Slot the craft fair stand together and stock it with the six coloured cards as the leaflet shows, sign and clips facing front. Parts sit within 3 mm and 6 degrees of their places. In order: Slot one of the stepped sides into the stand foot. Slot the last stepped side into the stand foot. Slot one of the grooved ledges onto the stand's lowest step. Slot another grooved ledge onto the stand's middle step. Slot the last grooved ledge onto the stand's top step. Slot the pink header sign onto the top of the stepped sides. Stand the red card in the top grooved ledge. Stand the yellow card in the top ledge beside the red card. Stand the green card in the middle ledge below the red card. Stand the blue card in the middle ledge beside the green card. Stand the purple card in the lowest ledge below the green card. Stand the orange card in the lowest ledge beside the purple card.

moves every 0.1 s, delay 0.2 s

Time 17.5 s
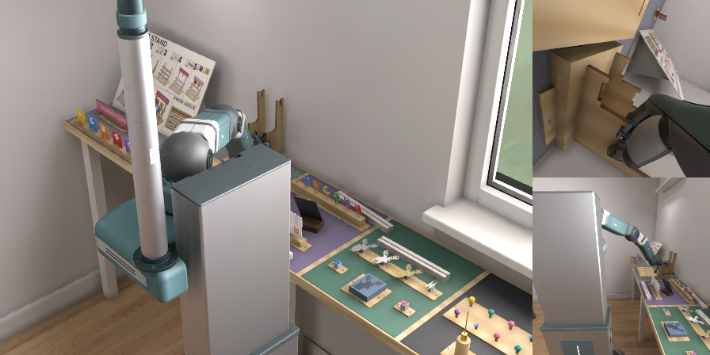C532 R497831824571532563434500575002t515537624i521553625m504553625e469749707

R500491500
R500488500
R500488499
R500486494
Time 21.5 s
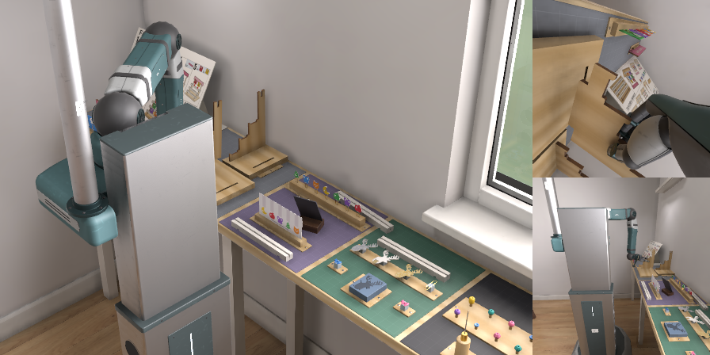C532 R448824810572532561435500576002t515537624i521553625m504553626e430714755

hold
hold
hold
R500500500
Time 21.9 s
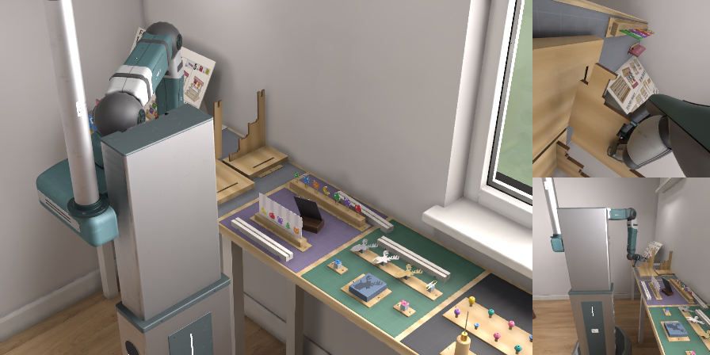C532 R448823810572532561435500576002t515537624i521553625m504553626e430714754

hold
hold
R492502506501498498500
R485504513502495496500
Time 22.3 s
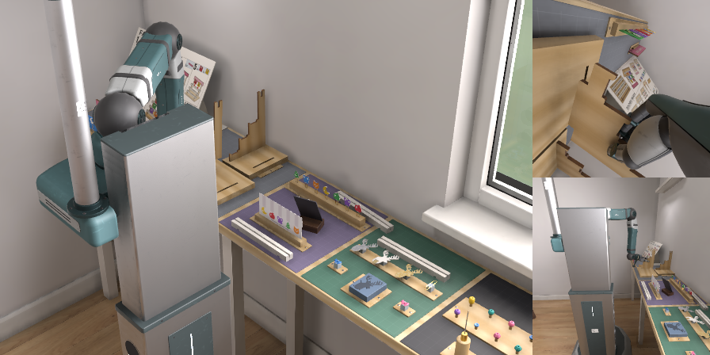C532 R448823810572532561435500576002t515537624i521553625m504553626e430714754

R481506516502494494500
R482505515502495495500
R486504512502496496500
R490502509501497497500
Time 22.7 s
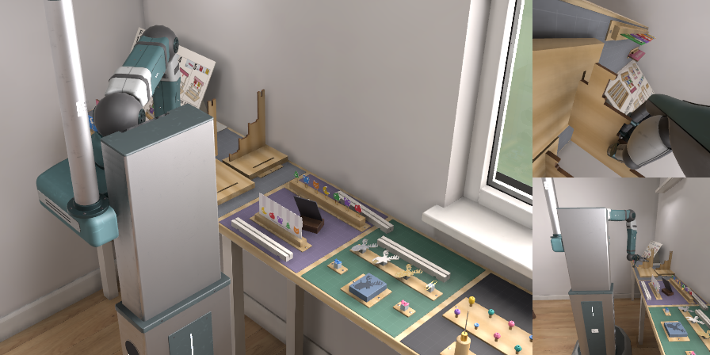C532 R444825814571527566432502573002t515537624i521553625m504553626e427718755

R494501504
R497500501
hold
hold
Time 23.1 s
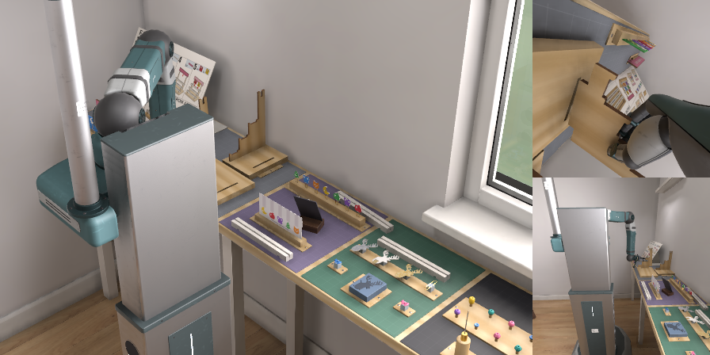C532 R439826818569523569429504570002t515537624i521553625m504553626e424720756

R500500501
R501500501501500500500
R501500501
hold
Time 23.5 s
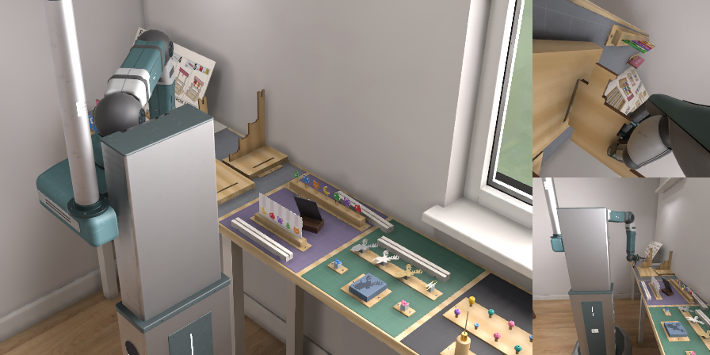C532 R439826818569523569428504570002t515537624i521553625m504553626e424720756

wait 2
R501501500
R501503500
R501504500
R501503501500500501500
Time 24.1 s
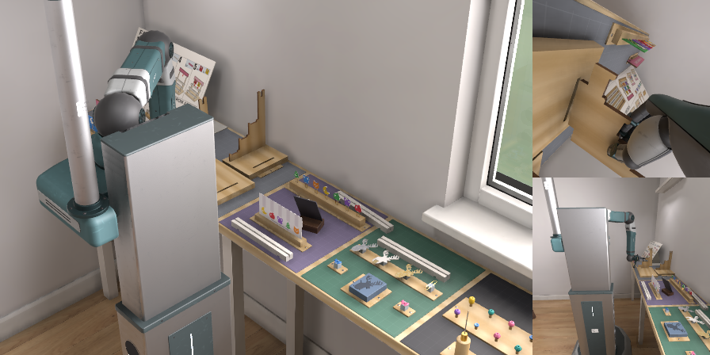C532 R439826818569522569429503570002t515537624i521553625m504553626e424722756

hold
R500501500
Ri500495498m500495496
hold
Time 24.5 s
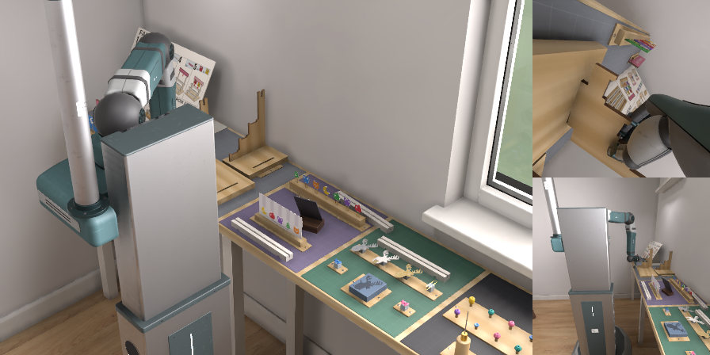C532 R440827818569523569429503570002t515537624i521553625m504553626e424722756

R500499500
R500498500
R500497500
R499496501
